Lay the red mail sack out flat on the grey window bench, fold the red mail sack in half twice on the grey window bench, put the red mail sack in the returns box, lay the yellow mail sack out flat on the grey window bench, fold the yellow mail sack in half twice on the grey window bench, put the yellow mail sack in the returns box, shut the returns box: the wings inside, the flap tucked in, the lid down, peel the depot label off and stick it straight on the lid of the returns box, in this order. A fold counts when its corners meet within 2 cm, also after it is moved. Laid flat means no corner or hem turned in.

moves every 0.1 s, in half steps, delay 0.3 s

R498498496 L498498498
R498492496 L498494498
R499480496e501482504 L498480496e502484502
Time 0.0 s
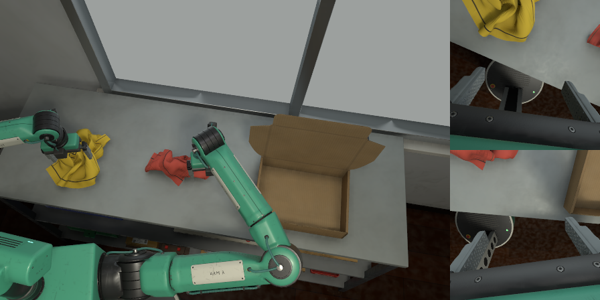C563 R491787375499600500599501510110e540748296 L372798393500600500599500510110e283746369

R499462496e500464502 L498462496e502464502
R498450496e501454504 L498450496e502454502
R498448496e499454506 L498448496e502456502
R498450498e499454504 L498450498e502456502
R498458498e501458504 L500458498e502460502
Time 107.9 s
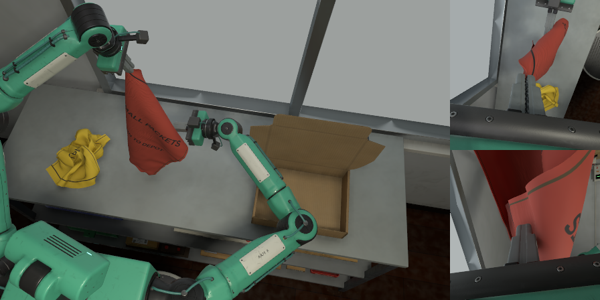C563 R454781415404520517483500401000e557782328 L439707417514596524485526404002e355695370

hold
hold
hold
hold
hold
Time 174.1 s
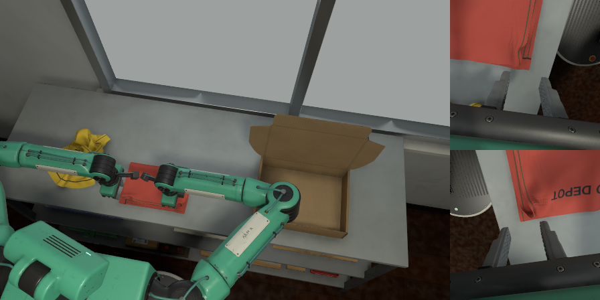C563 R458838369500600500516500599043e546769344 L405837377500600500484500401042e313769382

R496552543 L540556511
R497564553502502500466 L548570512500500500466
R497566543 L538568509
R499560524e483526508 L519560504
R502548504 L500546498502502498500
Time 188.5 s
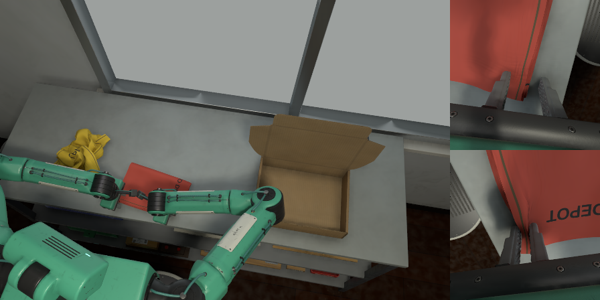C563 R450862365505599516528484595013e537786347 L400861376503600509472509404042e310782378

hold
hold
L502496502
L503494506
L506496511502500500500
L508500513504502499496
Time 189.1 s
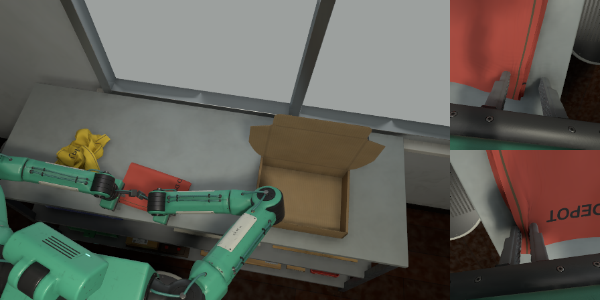C563 R450862365505599516528483595013e537786347 L400861376502600507472508404042e310782378

L507504507
L502506502502500500500
L500504500
hold
hold
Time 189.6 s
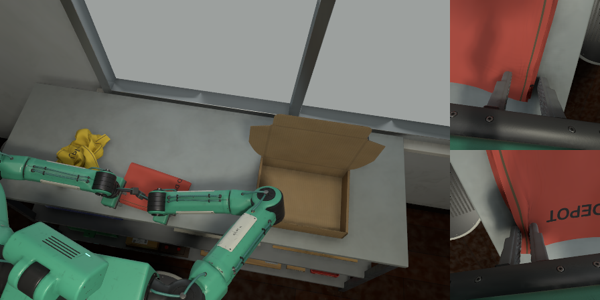C563 R450862365505599516528484595013e537786347 L401861378502600509472509405038e311782379

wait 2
L502500500
L502504500
L500508500
L500508500
L500508500
hold
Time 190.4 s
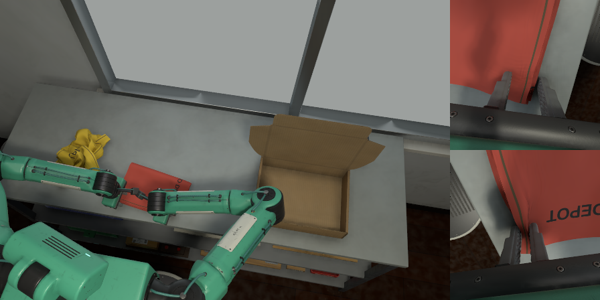C563 R450862365505599516528483595013e537786347 L401862379503600510472510404038e311782379

hold
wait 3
L500508502502500500491
L501506506504500499500
L504506512508500497490
L504506514512500496500
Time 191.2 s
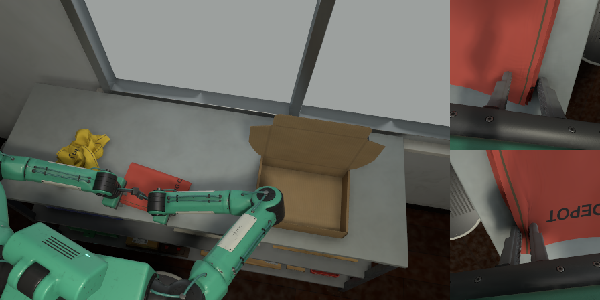C563 R450862365505599516528483595013e537786347 L401862379502600509472510404030e311782379

L502506512514500496490
L504506514518500496500
L502504512520500495494
L502504512521500493494
L501506510515500494500
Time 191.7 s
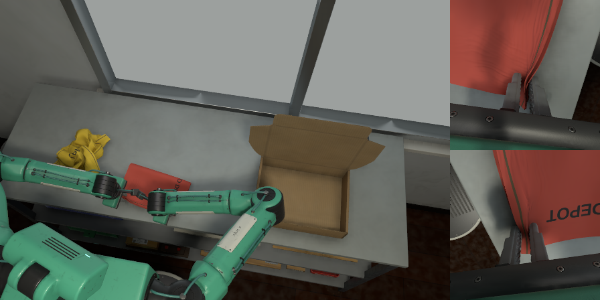C563 R450862365505599516528483595013e537786347 L402862381505598520472520406013e311783378

hold
L498506502502498500500
hold
hold
R504500503 L496498501500500502500
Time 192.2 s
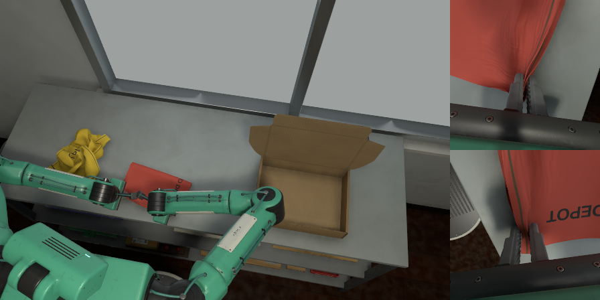C563 R450862365505599516528483595013e537786347 L403862383509595530473532409006e309785377

R502492500504500499500 L496492497502500502500
R501484492508500497500 L494484489506498499490
R498478486514498496500 L491478479512496498500
R498480482523496493500 L490482473518494498500
R498486482527494492500 L490488471524494495500
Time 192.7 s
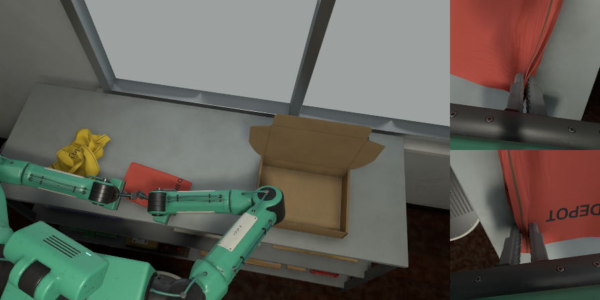C563 R450861365506598519527480594013e537785347 L403860382510594532474534410004e308784377

R498492486523496493500 L493490477522496495500
R499494490518498496500 L494492485514496498500
L497496492508498499500
hold
hold
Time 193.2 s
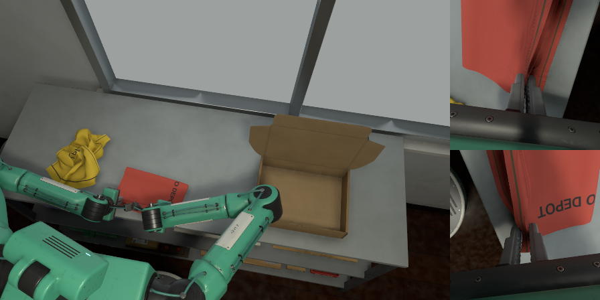C563 R449857362509592539522460589013e535787349 L400856376511587548479549415004e308788375

hold
R499502492506498497500 L497504490504496499500
R498504488514494496500 L498506482510494499500
R497508480520492495500 L496510472516492498500
R499510476523492493500e479518507 L495512464520492497500
R497508476527492492500 L495512460524494495500
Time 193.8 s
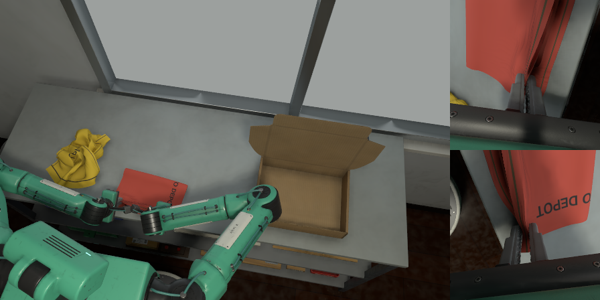C563 R449858361510590543521456588012e533788349 L400857375511586550481552417004e308791374

R497506478528496494500 L493508463526496495500e521540491
R497506476528498494500 L493504463524496497500
R497502478526500495500 L495502464522498497500
R498502482522500495500 L496502470518500498500
R498500488516500498500 L497500478514500498500
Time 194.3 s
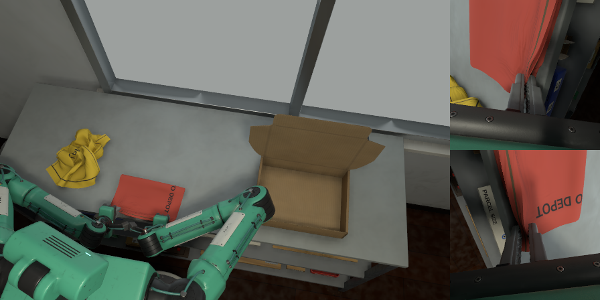C563 R448860356511577563513436576011e526796350 L399859366511573567487568428004e314802372

L498500486
R499500496
R500500498
hold
hold
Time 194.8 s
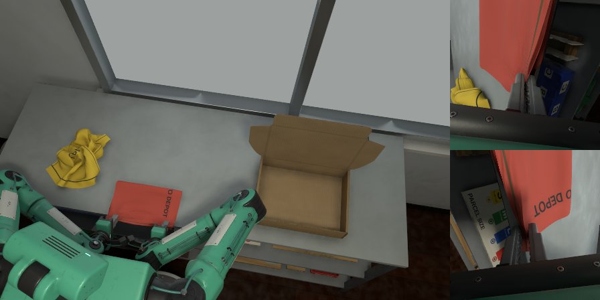C563 R448860353513567573511425566011e522800350 L398860360512564575489576436004e316808370

R500498498500500500521 L500500498500500500526
hold
hold
hold
R499498496502500500500 L499496496502500500500
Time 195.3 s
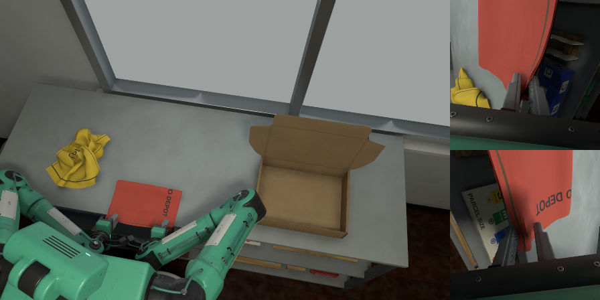C563 R448860353513567573511426566032e522800350 L398860360512565575489576436030e316808370

R499494490504500499500 L499492490504500499500e497508492
R497488480506500499508 L498488482506500497509e492520483
R496484472510500499500e477512507 L496484472508502497500e488530473
R481486466508498503505e489546479 L496484470508502499514e488532471
R464492468503496508500e529604414 L495488480506500499500e493522479
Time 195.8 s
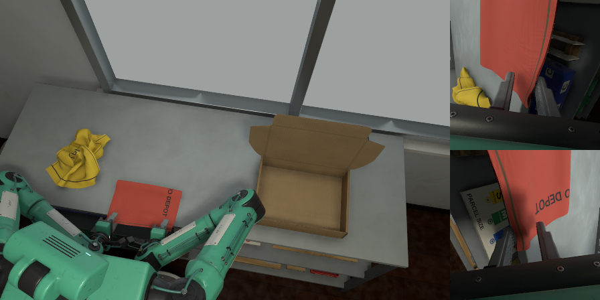C563 R447859351513565575511424564041e521801351 L398859358513563577490578438031e316810368

R477494481503498506500e558636353 L498494488e496512486
R517494494507502495500e565626320 L500496488502500500500e497510490
R534496496509504489500e548580359 L500496488502500500500e497510490
R519496491e521534431 L500496488502500500500e496512488
R503496490506500497500e505512473 L497498490502500500500e496510488
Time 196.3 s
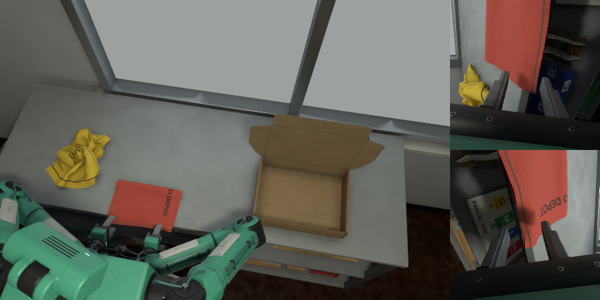C563 R444857345511562578512421561046e528827324 L397856353514559579490580441045e314816363

R496498488504500499503e500510484 L497498490502500500503e497510490
R496498484504500499500e498514482 L498496486504500499500e496514486
R497494480504500499500e497514480 L498494482e496516482
Re498510486 Le496510488
R499498494502500500500 L499498494
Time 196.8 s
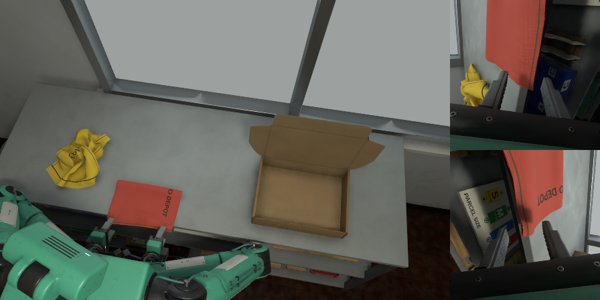C563 R446856342514558580510419558049e529833313 L396856351514558580490582443048e313820359

hold
hold
R498508498e503502490 L500506498e493504491
R498516496e503508477 L498516498500500500503e486508482
R496526497e504514465 L498528496e478514471
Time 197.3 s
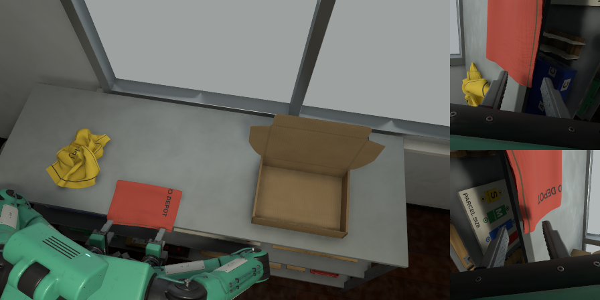C563 R446856341514557581510418556049e529835311 L396855349514557581490582443048e313821358

R494532497500498500503e505516459 L496532497502500500504e475518465
R496528497e503514463 L496528497e478514469
R498520496e502510471 L498520498500500500500e485510476
R500510498e502504486 L500510498e492504487
hold
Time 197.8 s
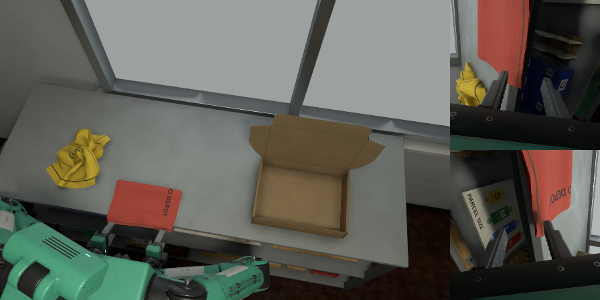C563 R444863340514557581509418557052e529839302 L395862349514557581490582444049e308825350

hold
hold
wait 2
R501496504 L501498508
R504492514 L500498518
R505490524 L502496528
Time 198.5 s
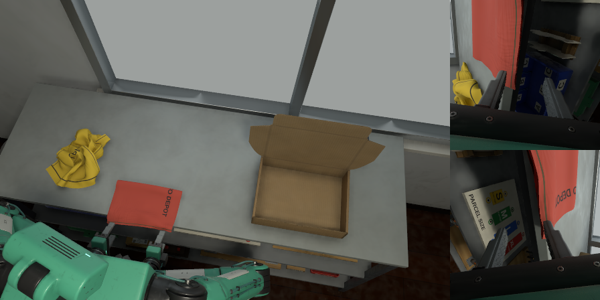C563 R444864340514557581509418557052e529839300 L395864349514557581490582444052e307826348

R506490529 L504496532
R506494533 L506496531
R506496531 L506496528
R506496528 L503494524
R503496524500500502489 L502492518500500500488e500486514
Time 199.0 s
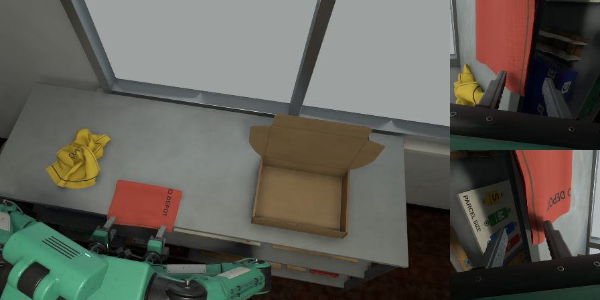C563 R446862347514558581509418557052e531837303 L396863356514557581490582444052e305822351

R502492518 L502490512
R503492510500500500486 L503488508500500500477
R502492504 L501488504
R500494502 L500490502
R500496500
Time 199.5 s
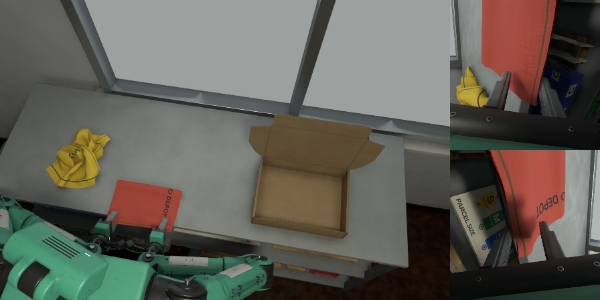C563 R447861353513558581510418557026e532835305 L397861361514557581490582443026e305820353

R500498500
R500498500500500500474 L502498498500500500490
L502498498500500500490
L500500498500500500492
L500500498500500500484
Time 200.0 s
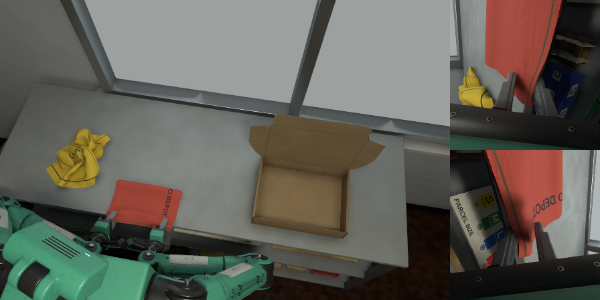C563 R447861354513558581510418557012e532835306 L397860362514557581490582443016e305819354

hold
hold
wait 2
R502490500496502501500 L500490500496500501500
R502480502490502501500e500494516 L501480504490500501500
R501466506482500502500e497490527 L501464508482500504500
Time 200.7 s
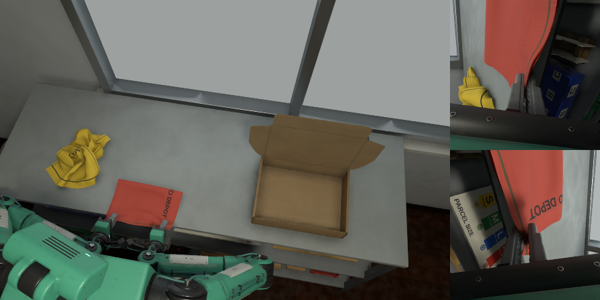C563 R447861354513558581510418557010e532835306 L397860362514557581490582443004e305819354

R501456508474500505500e494490529 L504452512474500505500
R502444514471502506500e491488536 L504442518469500506500
R505434522468502504500 L505434526469500506500
R506428531468500504500 L506428533469500506500
R505426538469500506500e482474561 L507424539466500504500e504440544
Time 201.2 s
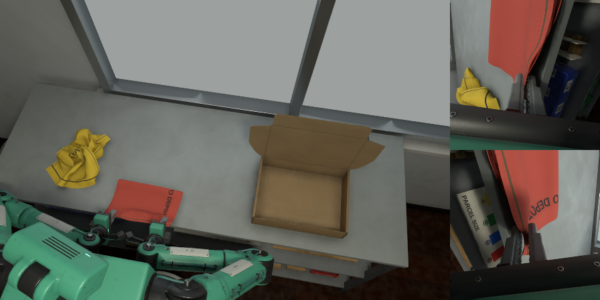C563 R447853356512570570512429569010e531833312 L397852364512570570488571431004e305813359

R508422545469500506500e497436587 L508420543466500504500e506434546
R508420547471500506500e513402601 L508420545469500506500
R508418545472500506500e518392590 L508420545472500506500
R510414543474500505500e512400573 L510416545474500503500e511420539
R507414541476500503500e512400561 L510414543476500503500e507398541
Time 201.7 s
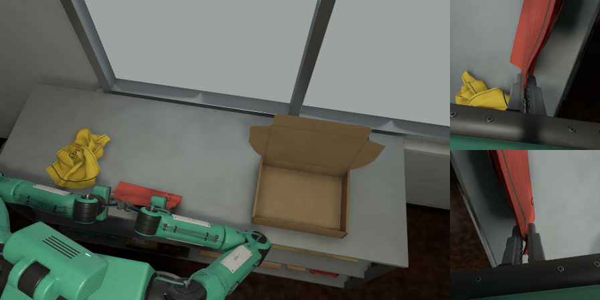C563 R449833367508588547515453587008e529819332 L399832375508588546485547413004e307797371

R507416541478500503500e517386552 L510414543478500503500e511404535
R507418539480500505500e524378541 L507420539480500503500e511414525
R507426535482500504500e522382529 L507428535484500502500e511424519
R506444528488500504500e516404518 L506442528488500502500e512450513
R504464516492500503500e511436509 L504464516492500501500e513478506
